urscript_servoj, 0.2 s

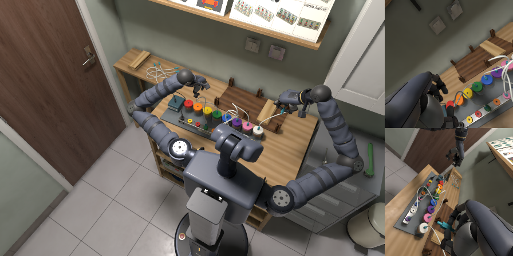R joints 99 38 -53 99 107 -90 -16, 466 -94 1285, 18 0 -98, 12 99 2, 2, tips 19 34 106, 20 57 108, 7 45 63, -10 43 56, -22 42 51. L joints 96 76 -52 124 88 -99 45, 421 324 1228, 1 0 -100, -100 0 -1, 15, tips 17 -26 106, 17 -69 107, 7 -44 74, -10 -40 66, -21 -39 59. Torso joints 721. Base. Camera -383 -126 2204, 49 31 -81, 50 -86 -3
servoj([1.7282, 0.6608, -0.9327, 1.7339, 1.8719, -1.5696, -0.2819]) # right
rq_move(249) # right
set_thumb([0.019, 0.034, 0.106]) # right
set_index([0.020, 0.057, 0.108]) # right
set_middle([0.007, 0.045, 0.063]) # right
set_ring([-0.010, 0.043, 0.056]) # right
set_little([-0.022, 0.042, 0.051]) # right
servoj([1.6675, 1.3283, -0.9130, 2.1591, 1.5306, -1.7364, 0.7848]) # left
rq_move(215) # left
set_thumb([0.017, -0.026, 0.106]) # left
set_index([0.017, -0.069, 0.107]) # left
set_middle([0.007, -0.044, 0.074]) # left
set_ring([-0.010, -0.040, 0.066]) # left
set_little([-0.021, -0.039, 0.059]) # left
set_torso([0.721])
set_base([0.000, 0.000, 0.0000])

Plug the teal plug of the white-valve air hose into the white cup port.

servoj([1.6345, 0.6787, -0.9164, 1.8713, 1.8111, -1.4509, -0.3286]) # right
rq_move(255) # right
set_thumb([0.020, 0.042, 0.103]) # right
set_index([0.020, 0.050, 0.103]) # right
set_ring([-0.011, 0.044, 0.055]) # right
set_little([-0.021, 0.042, 0.051]) # right
servoj([1.6670, 1.3277, -0.9130, 2.1604, 1.5304, -1.7363, 0.7866]) # left
set_thumb([0.016, -0.026, 0.106]) # left
set_index([0.017, -0.068, 0.107]) # left
set_middle([0.007, -0.044, 0.073]) # left
